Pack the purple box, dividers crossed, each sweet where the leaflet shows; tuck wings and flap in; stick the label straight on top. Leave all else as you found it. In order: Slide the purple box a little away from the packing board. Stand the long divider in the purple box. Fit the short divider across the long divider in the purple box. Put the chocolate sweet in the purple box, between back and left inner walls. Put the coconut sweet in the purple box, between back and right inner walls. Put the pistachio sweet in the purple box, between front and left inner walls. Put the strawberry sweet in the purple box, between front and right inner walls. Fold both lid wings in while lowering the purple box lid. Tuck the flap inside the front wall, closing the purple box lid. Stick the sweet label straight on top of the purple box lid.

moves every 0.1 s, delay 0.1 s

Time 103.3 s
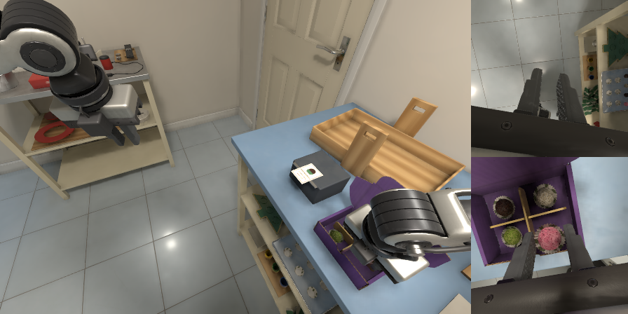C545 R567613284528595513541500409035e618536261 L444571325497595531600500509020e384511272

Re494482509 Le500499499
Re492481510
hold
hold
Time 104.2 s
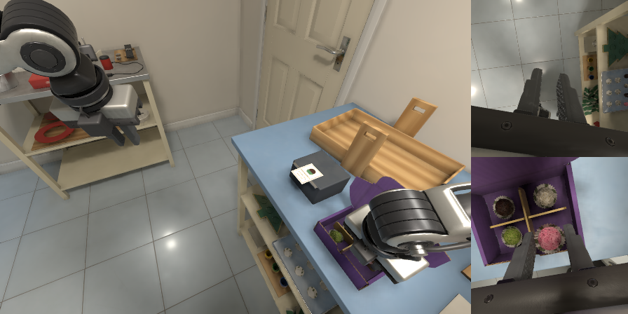C545 R567613284528595513541500409035e615528265 L444571325497595531600500509020e384510272

R503513501e503514497
R503518501e504522495 Le500500500
R503520501e502522496
R501521500e500518499
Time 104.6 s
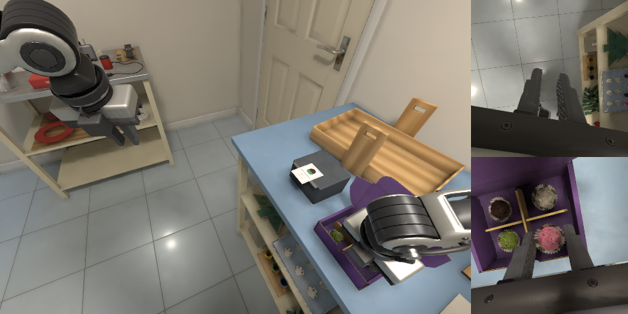C545 R568617284528595513541500409035e616533264 L444571325497595531600500509020e384510272

R500519500
R500514500
R500509499
R500505499
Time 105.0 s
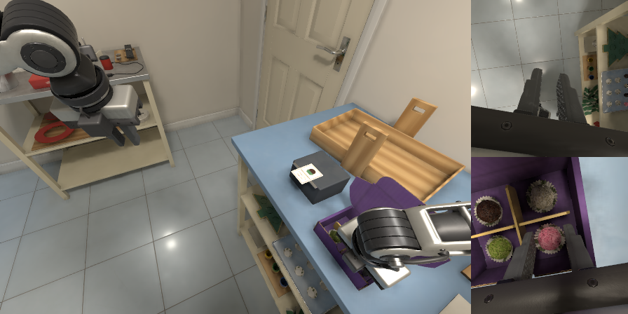C545 R569626284528595513541500409035e615539264 L444571325497595531600500509020e384510272

hold
hold
hold
R501500500500500500503 L503500503499505498496
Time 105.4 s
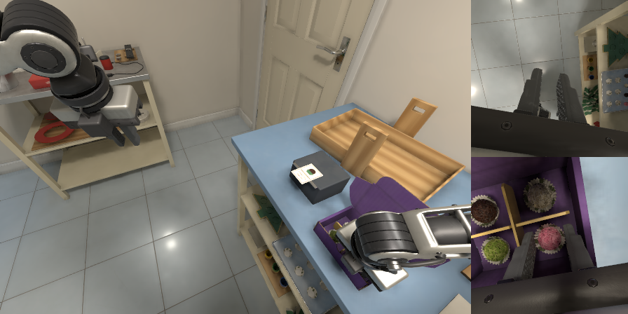C545 R569627284528595513541500409035e615540265 L444571325497595531600500509020e384510272

R501498500 L506499505497511495500
R500492500 L509499508495518491496
R499485500 L512498510493523488496
R500478500 L513498511493527487496
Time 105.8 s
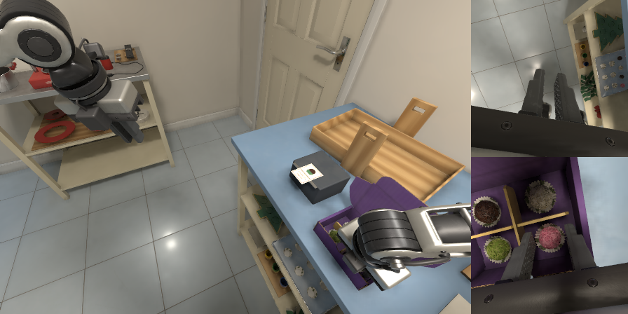C545 R569625284528595513541500409038e616539264 L447571328512596525599490489012e383512271

R499471501500501500500 L513497511493529486497
R495461505500506502500 L513497511492529486497
R488453511500512504500 L513497510492529486500
R478454520500519506500e491476513 L512497510493528487497
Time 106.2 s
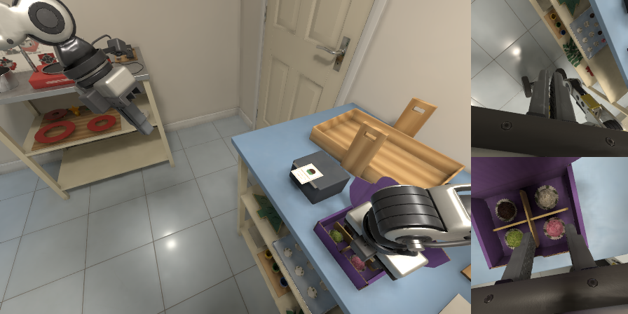C545 R567610286527596511535501406038e617533262 L453569333538593503582468453004e385516275

R468458527500525508500 L511497509494526488500
R463461532500528509500 L508497507495520490500e516503518
R461462534501529510500 L505498504497514493500
R461463534501529510500 L503499502499507497500
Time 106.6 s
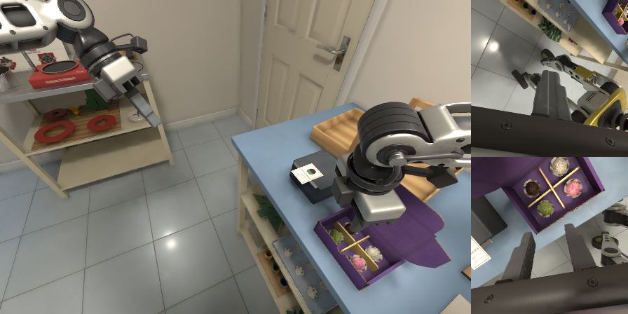C546 R554592297518598503499504400038e611524269 L457568336550585480556451433000e392518284

R462463534501528509500
R464464533501526509500
R467467530501523508500
R475475522501517506500
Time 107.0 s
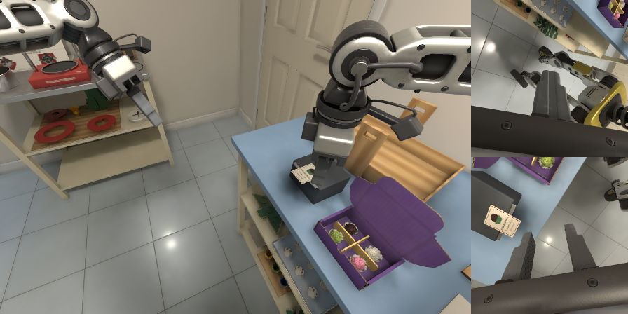C545 R538576312505600500459502409038e601519279 L457568336550584478553450431000e394518286

R484484515501511504500
R492493508
R498498503500502501500
R500500500
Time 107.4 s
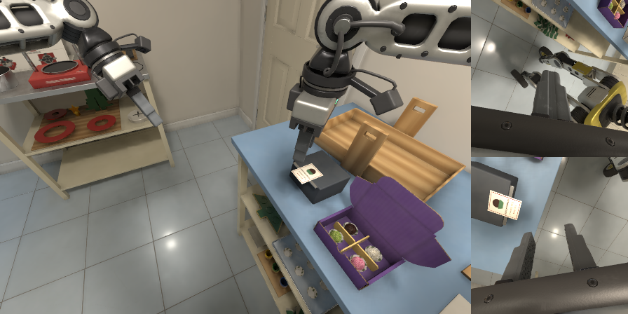C545 R532570317500600500447500415038e595516282 L457568336550584478553450431000e393518286

hold
hold
B500500499
B499500496
B499500494
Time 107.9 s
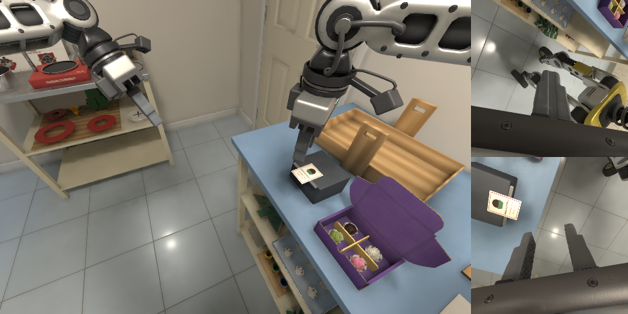C545 R532570317500600500446500416038e595516282 L457568336550584478553450431000e393518286

B499500492
B499500489
B498500487
B498500486
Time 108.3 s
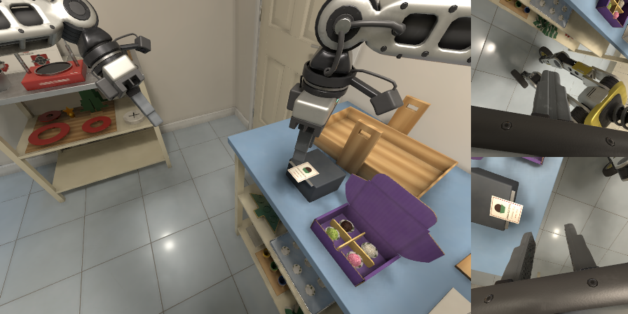C545 R532570317500600500446500416038e595516282 L457568336550584478553450431000e393518286

B497500485
B497500483
B497500483
B498500483
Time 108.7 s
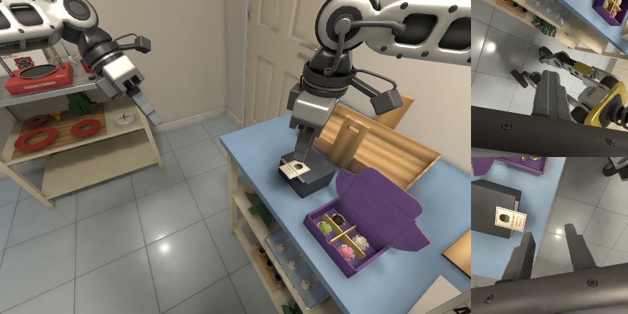C545 R532570317500600500446500416038e595516282 L457568336550584478553450431000e393518286

B498500483
B498500484
B498500485
B498500486
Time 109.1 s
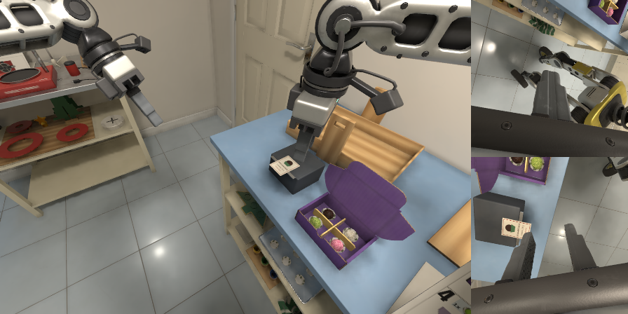C545 R532570317500600500446500416038e595516282 L457568336550584478553450431000e393518286

B498500488
B498500490
B499500492
B499500495
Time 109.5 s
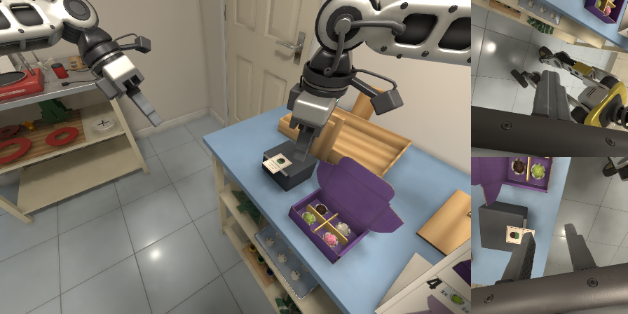C545 R532570317500600500446500416038e595516282 L457568336550584478553450431000e393518286

hold
B500500499
B500500497
B499500495
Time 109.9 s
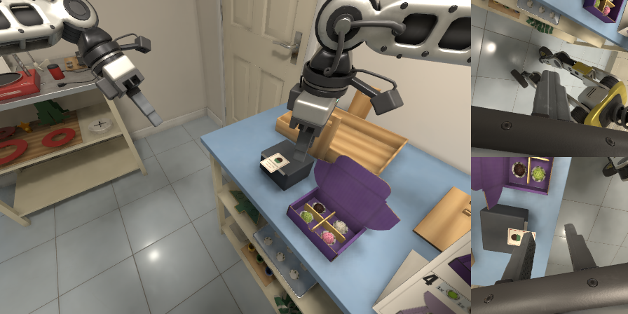C545 R532570317500600500446500416038e595516282 L457568336550584478553450431000e393518287

B499500493
B499500491
B498500490
B498500488
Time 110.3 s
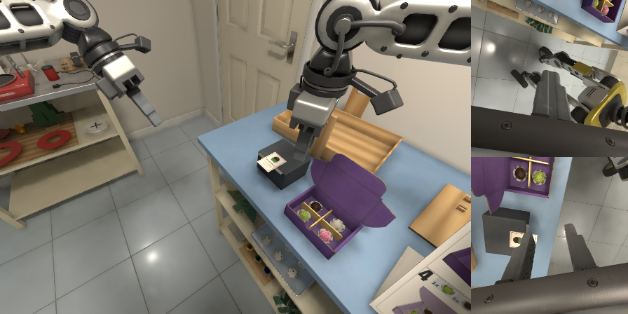C545 R532570317500600500446500416038e595516282 L457568336550584478553450431000e393518287

B498500486
B498500485
B498500484
B497500483
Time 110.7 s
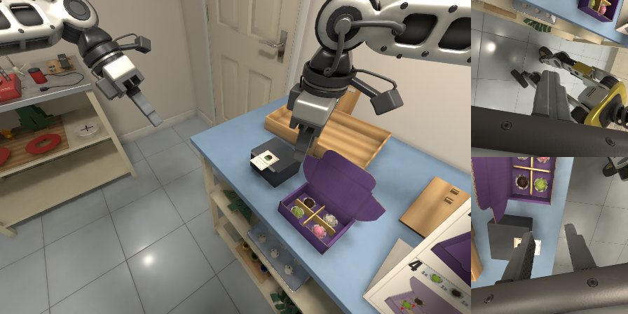C545 R532570317500600500446500416038e595516282 L457568336550584478553450431000e393518286

B497500482
B497500483
B498500483
B498500484
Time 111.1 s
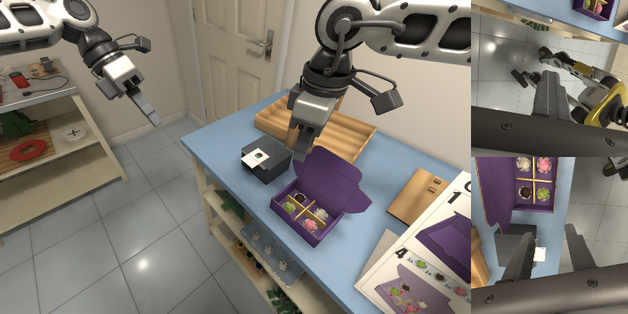C545 R532570317500600500446500416038e595516282 L457568336550584478553450431000e393518287

B498500484
B498500485
B498500486
B498500488
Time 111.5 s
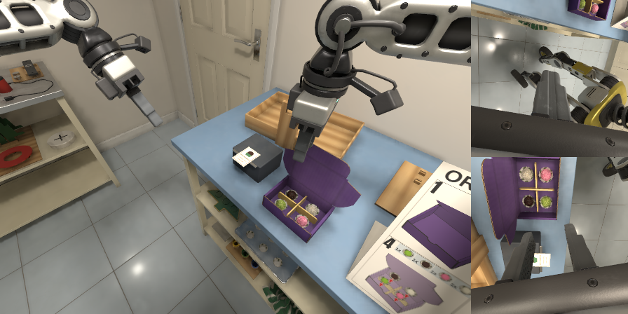C545 R532570317500600500446500416038e595516282 L457568336550584478553450431000e393518286

B498500490
B499500492
B499500494
hold
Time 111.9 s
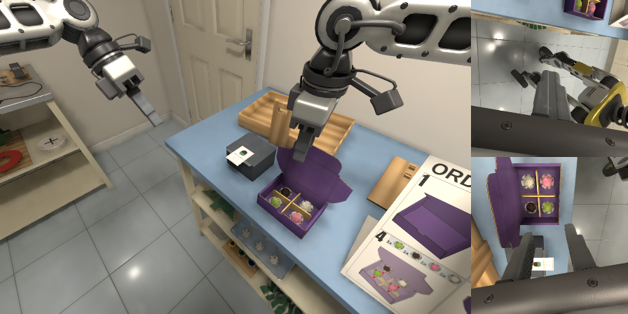C545 R532570317500600500446500416038e595516282 L457568336550584478553450431000e393518287

B499500498
B498500489
B496501472
L502499500 B494501454
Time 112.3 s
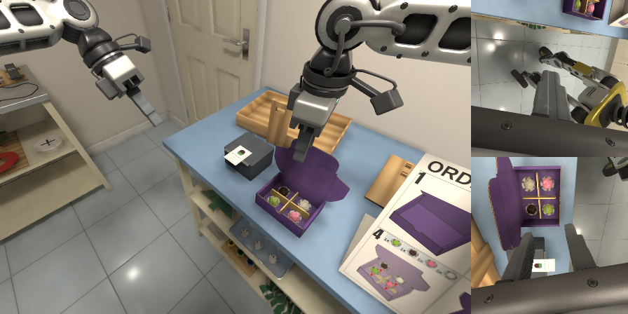C545 R532570317500600500446500416038e595516282 L457568336550584478553450431000e394518286

B492500444
R501500499 B491500443
R501500499 B492500451
B495500467
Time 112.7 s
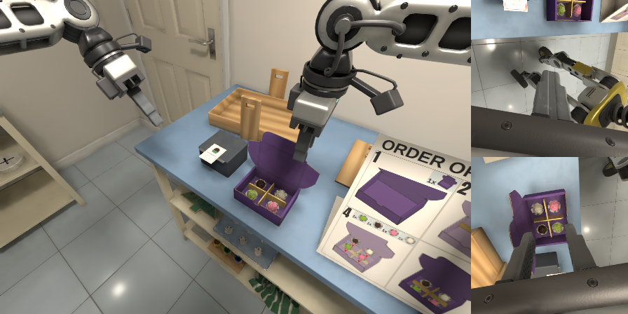C545 R532570317500600500446500416038e595516282 L458568336550584478553450431000e393518287

R499500501
R498500501 L498501501
R498500501
hold
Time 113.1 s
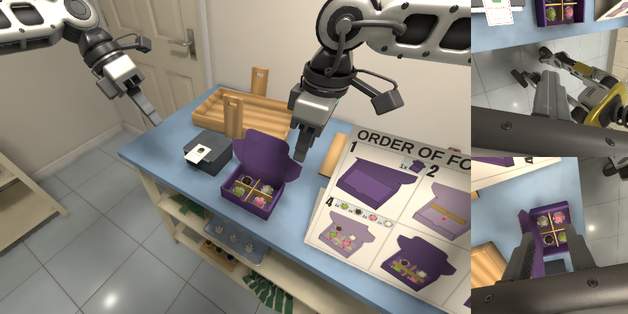C545 R532570317500600500446500416038e595516282 L457568336550584478553450431000e393518286

hold
hold
hold
R502506504500500500497 L506505504
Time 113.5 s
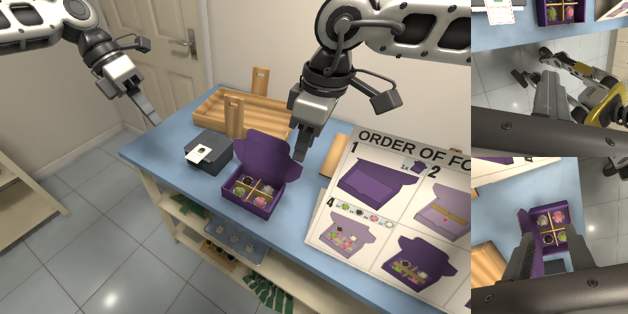C545 R532570317500600500446500416038e595516282 L457568336550584478553450431000e393518286

R506513509500500500496 L513511509
R510522516500500500497 L522520516
R513529521 L529526520
R514533523500500500497 L535531524
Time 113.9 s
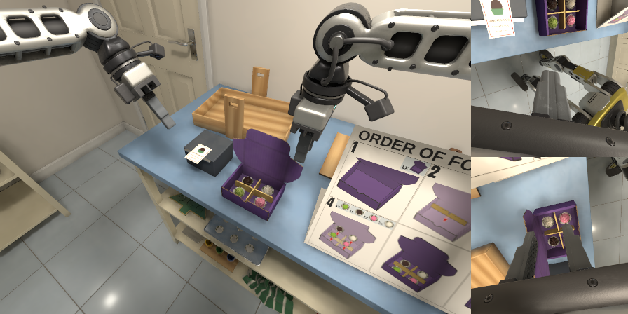C545 R535577322500600500446500416032e595519283 L464574341550584478553450431000e398520291

R512531522 L537533526
R508524517501500500497 L538534527e545518524
R505515511 L538534526e550519522
R503507505 L535532525
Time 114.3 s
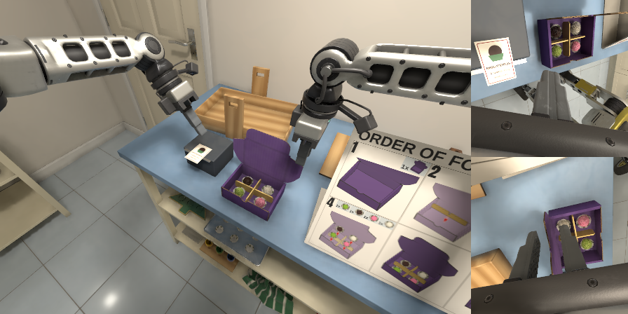C545 R539589330500600500446500416026e594526284 L480588352550584477553450431000e415527302

L531528522
L524521517
L516514511
R500500500500500500497 L507506506
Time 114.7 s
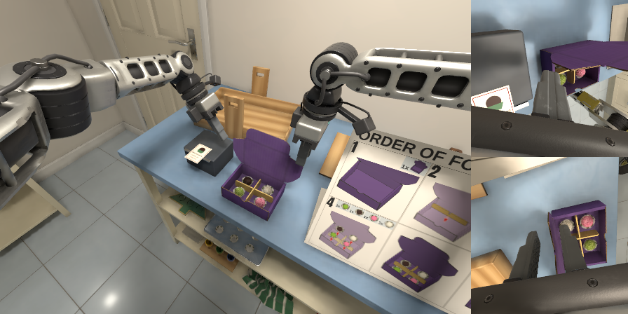C545 R539590331500600500446500416026e594527285 L492598360550584477553450431000e436537307

R500500500500500500497
hold
L500500501
hold
hold
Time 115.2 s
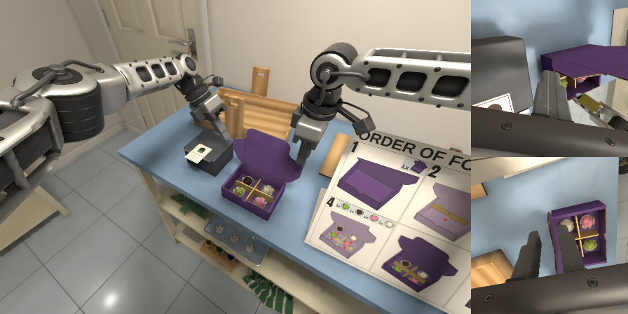C545 R539590331500600500446500416023e594527285 L493599362550584478553450431000e441539308

hold
R499509501 L502500498
R499518501 L505500496
R499522500499499500500 L506500496
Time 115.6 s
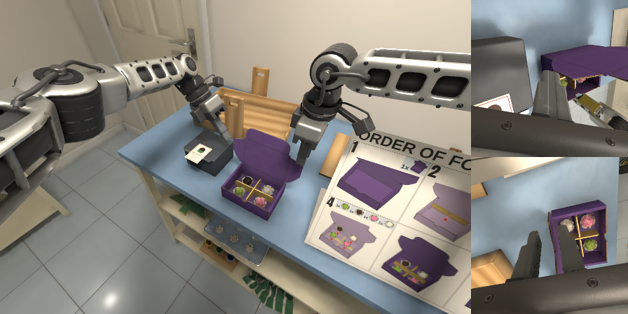C545 R539591331500600500446500416023e594527285 L493600361550584478553450431000e440539308

R499519500 L506500496
R500511500
R500504500 L501499499
hold
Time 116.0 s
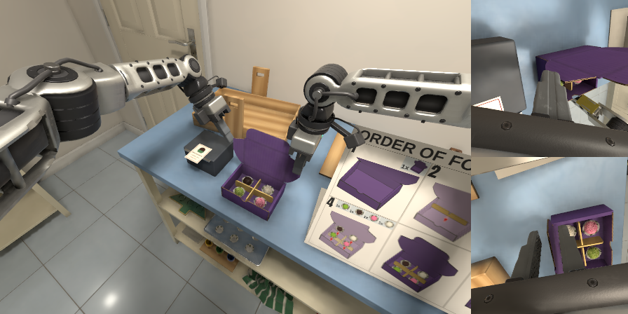C545 R539599331500600499447499415023e593531285 L496600360550584478553450431000e439538308

hold
R500500500500500500477
hold
hold
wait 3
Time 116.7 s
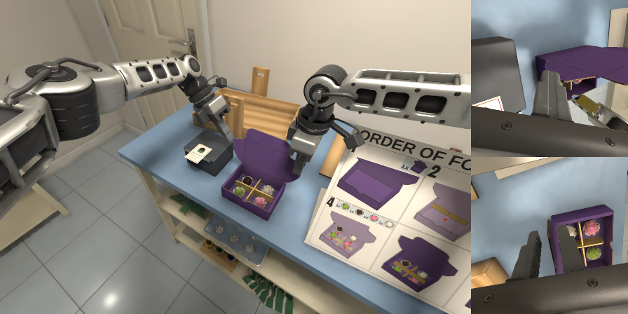C545 R539599331500600499447499415018e593531285 L496599360550584478553450431000e439538308

hold
hold
L501501499
R499500499500502500500 L503501498
R498500498500508500500 L501500496
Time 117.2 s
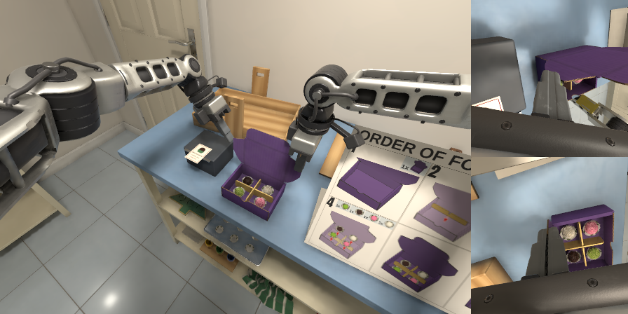C545 R539599331500600499447499415001e593531285 L496599359550584478553450431000e439538308

R497500497500516500500 L500499494
R496500496500523500500 L499500492
R494500496500528500500 L499500491
R492500496500533500500 L500500489
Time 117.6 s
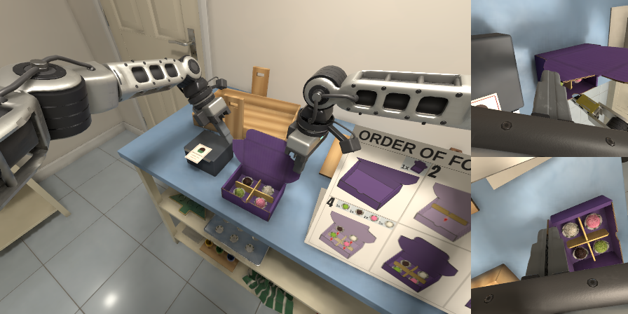C545 R538599330500600499430500428001e593531285 L495600357550584478553451431000e435537307

R491500496500536500500 L501500488
R490500497500538500500e493494503 L502500487e489492498
R489500498500539500500e494495503 L504500487e491492498
R489500500500539500500 L505500487e491496498
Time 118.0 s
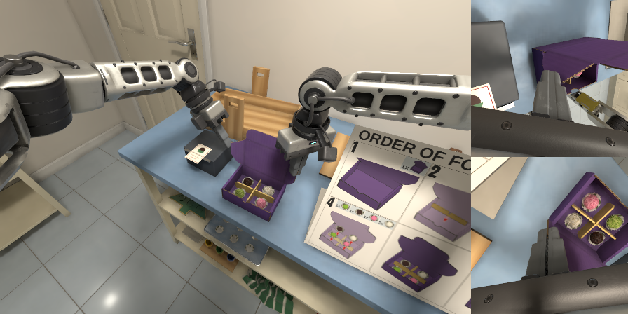C545 R535599328500600500404500472001e592530286 L495600353550584478553451431000e430535307

R489500500501537500500 L505500488
R489501499505534498500 L504501488
R489503497509531496500 L502504488
R489505495513526495500 L500506486
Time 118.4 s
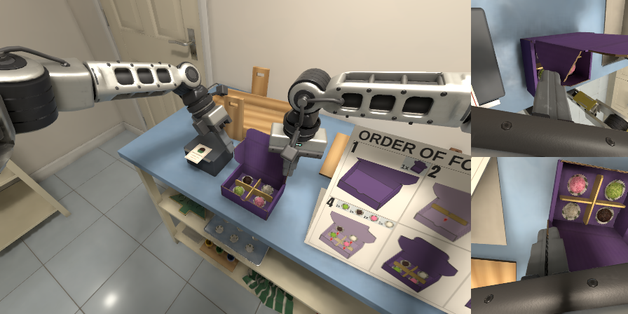C545 R531599328501600502403501526001e589530288 L497600348550584478553450431000e426533306

R489507494516520494500 L499508486
R491509492518512491500 L497511488
R493511490519504489500 L495513489
R494513490520501488500 L494514490
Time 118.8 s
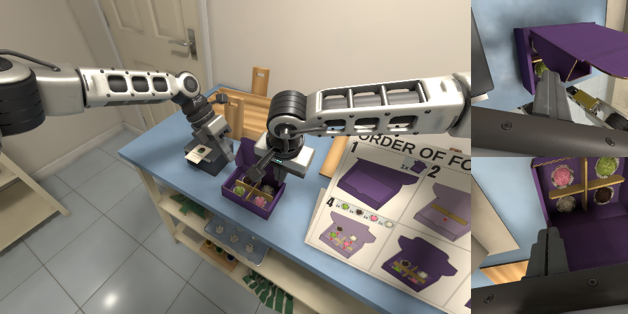C545 R526602325515596523416500554001e584528290 L496603342550584478553450431000e422534305

R494514491520500488500 L494514491
R495514492519500488500 L495515493e495505498
R495514493518500488500e463512508 L496515494e499504500
R496514494516500489500e464514506 L497514495e500502500
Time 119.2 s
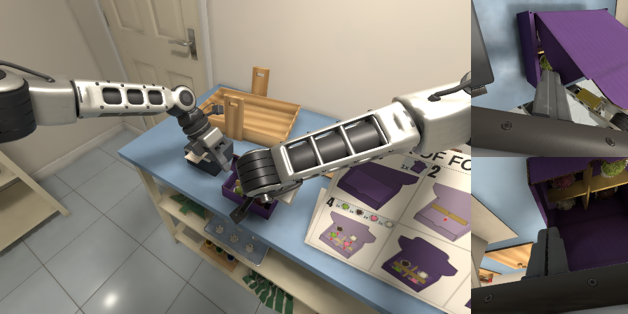C545 R524607321532580551416500554001e571531294 L494609338550584478553450431000e419536304

R497513495515500491500e468516503 L498513496e499506499
R498511496513500492500 L499512497
R498509498510500494500 L499508499
R499505499 L497498503
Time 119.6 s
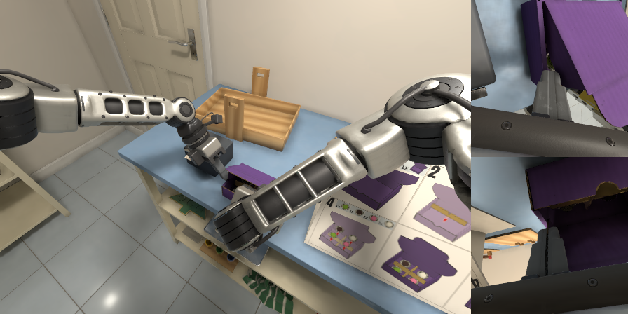C545 R523612319543560568416499554001e557538296 L493615337550584478553450431000e418539303

L495485506
R500501500499499500500 L494470508
L495460505
Re501500500 L503457495e492474497
